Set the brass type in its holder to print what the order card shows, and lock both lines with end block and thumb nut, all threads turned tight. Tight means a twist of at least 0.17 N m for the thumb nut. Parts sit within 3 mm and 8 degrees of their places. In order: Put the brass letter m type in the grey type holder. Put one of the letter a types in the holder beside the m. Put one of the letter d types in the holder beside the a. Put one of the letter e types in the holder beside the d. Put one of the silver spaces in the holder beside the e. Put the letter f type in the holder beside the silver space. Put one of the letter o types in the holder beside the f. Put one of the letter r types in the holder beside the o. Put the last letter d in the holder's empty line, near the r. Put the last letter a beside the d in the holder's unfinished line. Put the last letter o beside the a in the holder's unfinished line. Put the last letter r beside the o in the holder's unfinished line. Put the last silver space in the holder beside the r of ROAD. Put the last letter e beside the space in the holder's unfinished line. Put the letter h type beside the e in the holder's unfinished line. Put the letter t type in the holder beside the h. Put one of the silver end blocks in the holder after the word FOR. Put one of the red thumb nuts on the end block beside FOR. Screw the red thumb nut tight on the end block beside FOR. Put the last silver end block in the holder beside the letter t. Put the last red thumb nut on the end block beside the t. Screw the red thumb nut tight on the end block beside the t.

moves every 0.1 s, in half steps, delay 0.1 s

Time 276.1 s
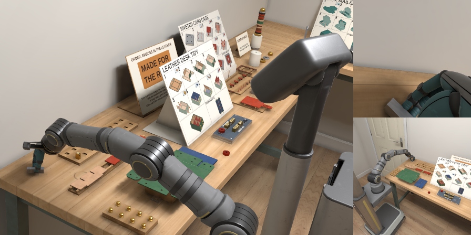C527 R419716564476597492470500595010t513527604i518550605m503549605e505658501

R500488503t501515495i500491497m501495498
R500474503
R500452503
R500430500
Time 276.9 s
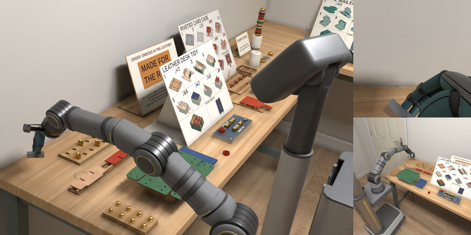C527 R420700564476597492469500595009t513527604i518550605m504549605e507655501

R611462539500478500500
R626484543500474500500
R632494546500474500500
R633498547500474500500
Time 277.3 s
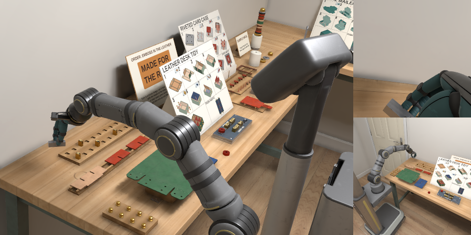C527 R437694570477597490458500591009t513527604i518550605m504549605e519642502

R634498546498474499500
R634498546498474499500
R633498547500474497500
R633498547500474500500
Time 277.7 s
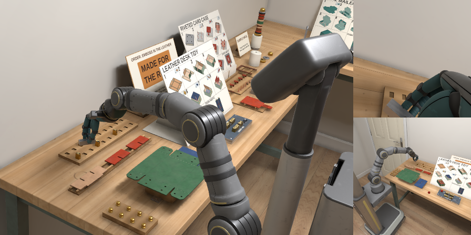C527 R458694578479597486446500584009t513527604i518550605m504549605e533634505

R632500546500474500500
R632498546500472500500
R632498546500472500500
R633498547500472500500
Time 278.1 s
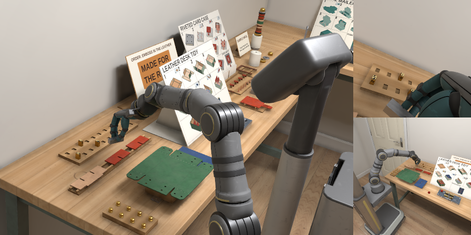C527 R479693585481597484434500575009t513527604i518550605m504549605e544631508

R633500547500474500500
R633500547498474499500
R633500547498474499500
R630500547498474499500
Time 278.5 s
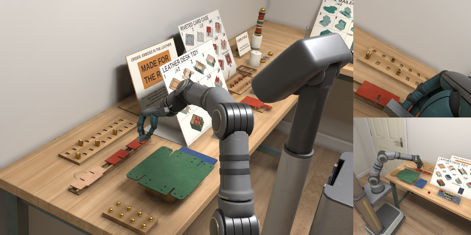C527 R501693592484597481424500565009t513527604i518550605m504549605e551632512

R624500545500474500500
R615498540500474500500
R599500534500474500500
R582500527500474500500
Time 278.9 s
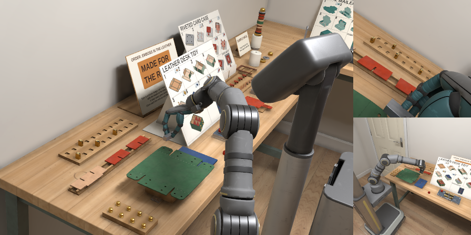C527 R521693599487597479415500553009t513527604i518550605m504549605e557637520

R553500518
hold
hold
Rt503514495m500494497
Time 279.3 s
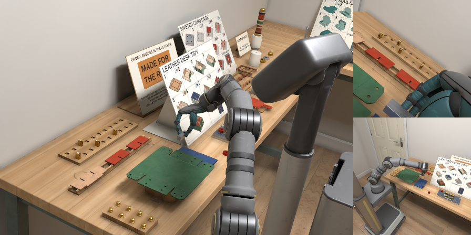C527 R530693602489597478411500545009t513527604i518550605m504549605e560642526

hold
hold
hold
hold
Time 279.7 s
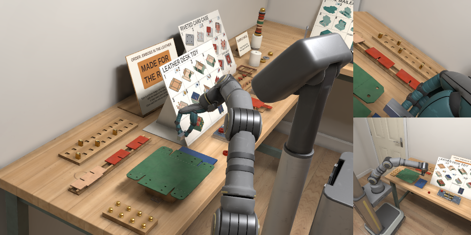C527 R530693602489597478411500545009t514528604i518550605m504548605e561642526

R496500499
hold
hold
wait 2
Rt501514496m500495498 B500498500
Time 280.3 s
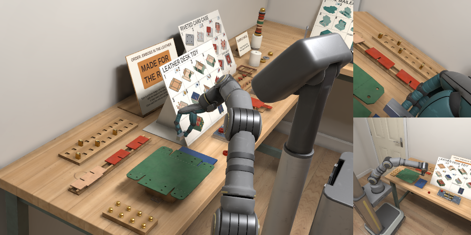C527 R529694602489597478411500545009t514528604i518550605m504548605e560642526

B498491500
B496482500
B494471500
B492462500
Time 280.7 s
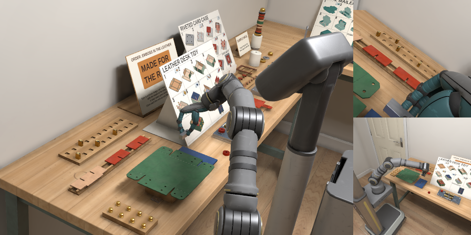C527 R532693606489597478411500545009t514528604i518550605m504549605e563642528

B491453501
B489446501
B488439501
B487435500
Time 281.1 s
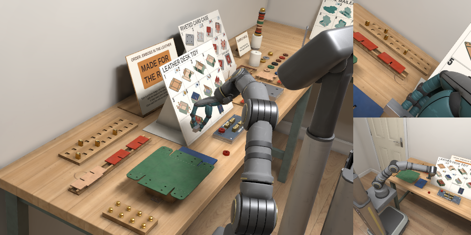C527 R545694621489597478410500545009t514528604i518550605m504549605e575642543

B486431501
B486429501
B486429501
B486430500
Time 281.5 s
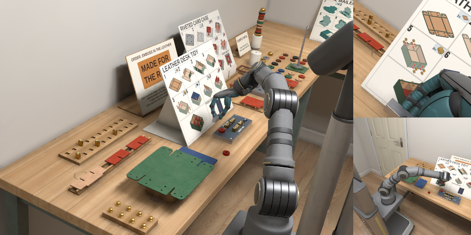C527 R564694644489597478410500544009t514528604i518550605m504549605e593642565

B486433501
B487437501
B489443501
B490450500
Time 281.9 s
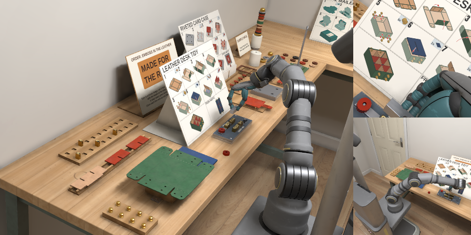C527 R581694665489597478410500544009t514528604i518550605m504549605e611642586

B492458500
B493466500
B495476500
Rt500514495 B497487500
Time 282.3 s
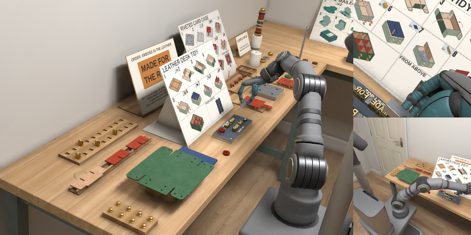C527 R592694678489597478410500544009t514528604i518550605m504549605e623642601

hold
hold
hold
hold
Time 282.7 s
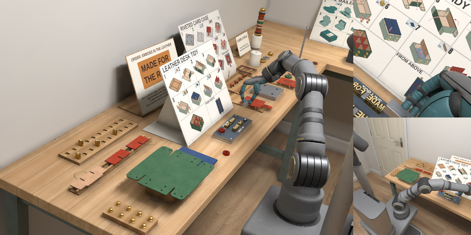C527 R593693679489597478410500544009t513528604i518550605m504549605e625642603

R501512498
R501528496
R502550494
R502564494
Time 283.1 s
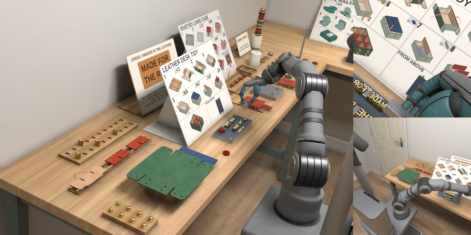C527 R593696679489597478410500544009t513528604i518550605m504549605e625642603

R501562496
R500552497
R498532499
hold
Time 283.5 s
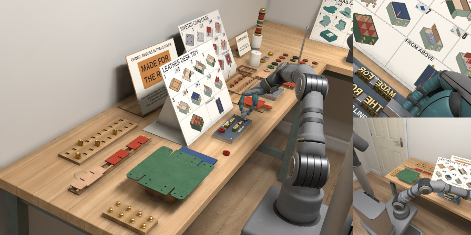C527 R594706678489597478410500544009t513528604i518550605m504549605e625642604

R500504500
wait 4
R500498500
hold
hold
R500500500501496498500
R499504502501488498500
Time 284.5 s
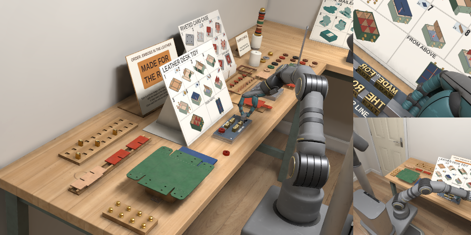C527 R594707678489597478410500544009t513528604i518550605m504549605e625643604

R499508502501484498500t502514495
R499510502
R500508500
R498508499
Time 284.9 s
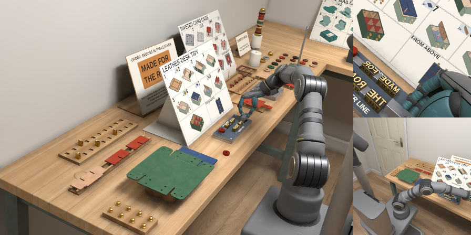C527 R594708679491597478408500538009t513528604i518550605m504549605e625645606

R498508499
R498508499
R500508500
hold
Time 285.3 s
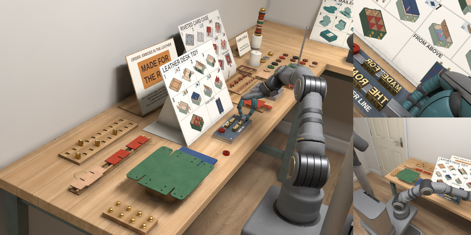C527 R594709678491597478407500537009t513528604i518550605m504549605e625645606

hold
hold
hold
R497502500497496495500
R496506502495492490500
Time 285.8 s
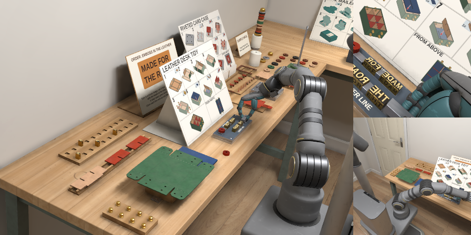C527 R594710678491597478407500538009t513528604i518550605m504549605e625645606

R496510502495492490500
R497508500
R497506500500504497500
R497504500501514498500
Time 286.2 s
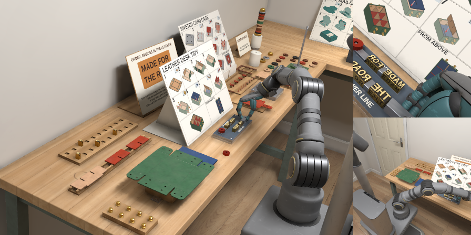C527 R594711679496597475406505534009t513528604i518550605m504549605e624647608

R497502500500522500500
R497502500500526500500
R499500502499528502500
R499500502499526502500
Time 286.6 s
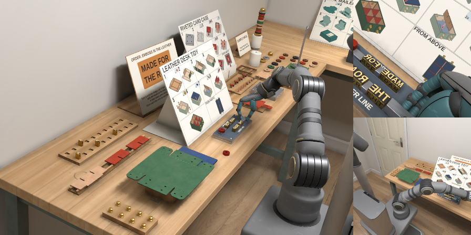C527 R593712679494597476410506543009t513527604i518549605m504549605e624645606

R500500500499510507500
R501500498501492511500
R503502500501480514500
R503502500501478514500
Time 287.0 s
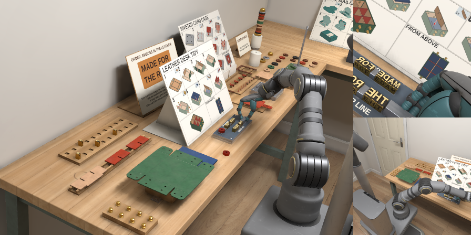C527 R593712679490596476413503550009t512527604i518549605m504549605e625643605

R503502500501488508500
R500500500502500504500
R500500500503504500500
R498500499504502498500
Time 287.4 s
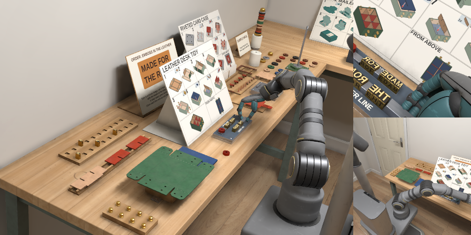C527 R594712679486596475410498542009t513527604i518549605m504549605e626646607

R498500499504498498500
hold
hold
R500500500
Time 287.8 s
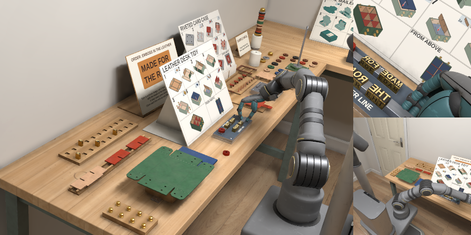C527 R594712678487597478410498543009t513527604i518549605m504549605e626645606

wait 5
R500502500
hold
hold
R500500500t502507498i499496498m500497499
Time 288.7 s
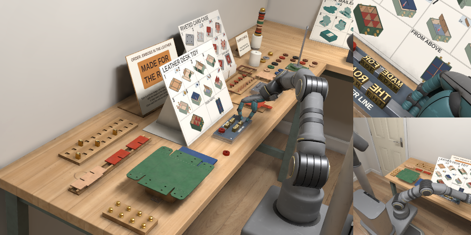C527 R594712678487597478410497543009t513527604i518549605m504549605e626645606

R500498500t500501500i500499500m500500501
Rt500499500i500501500m500501500
Rt500499500i500502500m500502500
Rt500498500i500502500m500503500
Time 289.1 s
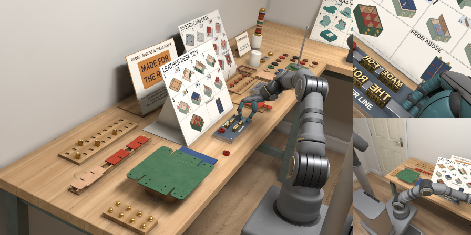C527 R594712678487597478410498543012t513525605i518551605m504550606e626645606

Rt500497500i500503500m500503500
Rt500493500i500508500m500509500
R500498500501500498500t500495500
R500494500507502495500
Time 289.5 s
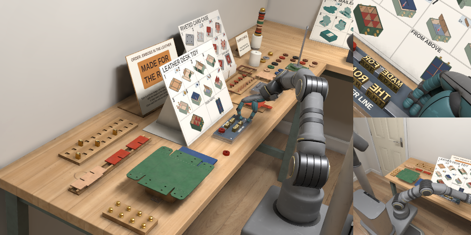C527 R594712678487597478410498543023t513521605i518556605m504556605e626645606

R498488499512504492500
R497476497516504490500
R497464497519504487500
R497448497519506487500
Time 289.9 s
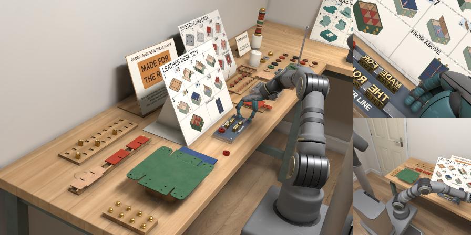C527 R594710679490598484410498544028t513519605i518559605m504560605e626642603

R497436497520506489500
R498436496520506489500
R498444496519504487500
R498464499513504490500
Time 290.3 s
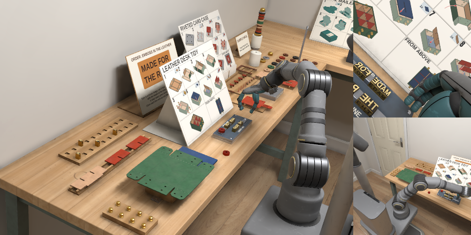C527 R594701678497600496412499547028t513519605i518559605m504560605e624636596

hold
hold
R500498500
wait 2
Rt500499500i499502500m500499499
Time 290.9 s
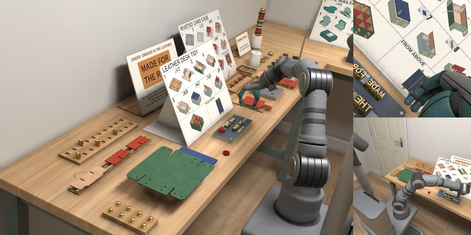C527 R594697678500600500412500548028t513519605i518559605m504560605e623633592

Rt500493501i499509502m500492495
Rt500482501i497519501m500484482
Rt500476500i496522500m501479467
Rt500477498i496520497m502485468
Rm501494480
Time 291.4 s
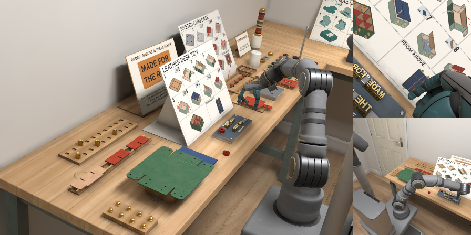C527 R594697678500600500412500548044t513504606i515577607m504542586e623633592

Rm500498491
Rm500499495
Rm500500496
R495498493500492500500t500509501i500495501m500501497
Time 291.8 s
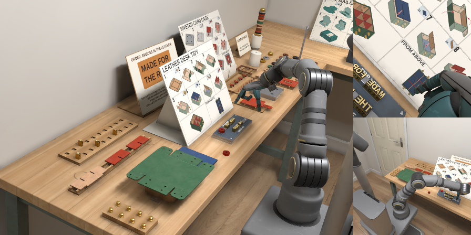C527 R594697678500600500412500548060t513490603i513589604m505536565e623633592

R492498482500480500500t500515501i500489501
R484498463500468500500t500515501i500489501
R477500444500460500500t500512500i500488500
R468500420500458500500t500511500i500487500
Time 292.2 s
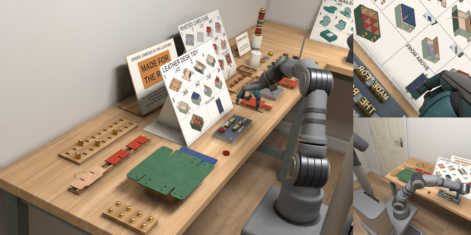C527 R593697676500600500409500541042t513503605i513579605m505537562e623633592

R461498401500456500500t500506500i500489500
R454498384500456500500t500505500i500495500
R452500375500456500500t500500499
R449500369498456499500t500505499i500495499m500500499
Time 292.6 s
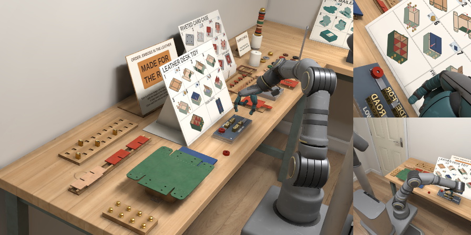C527 R588697662500600501402500518027t513512605i513566605m505537562e623629585

R450500368498456499500t500501500i500498500m501500500
R449500366497456500500t500504500i500495500
R450500368497458500500t500500501i500501501m500500501
R452512375497460500500
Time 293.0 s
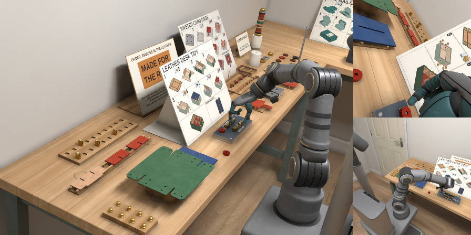C527 R580697641500600501400500494023t513515604i513563605m506537562e622625573

R457532390498464499500
R468556417500472500500t500499500
R479570451
R493572478
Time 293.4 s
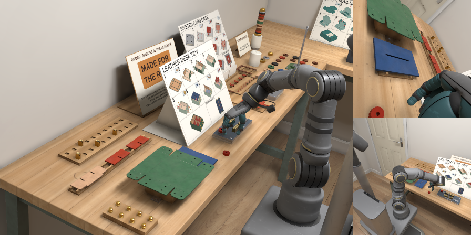C527 R573701622500600501404500473023t513514605i513564606m505537563e621624564

R498560493
R498542499
hold
hold
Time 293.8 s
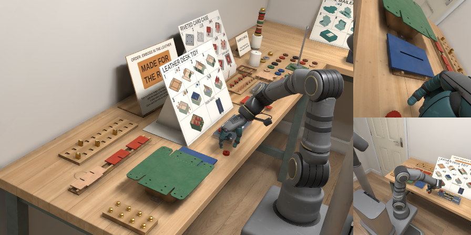C527 R572712619500600500404500471024t513514605i513564606m505537563e620624568

hold
hold
R499514502498498499500t500503500i500496500
R499526502t500506500i500494500
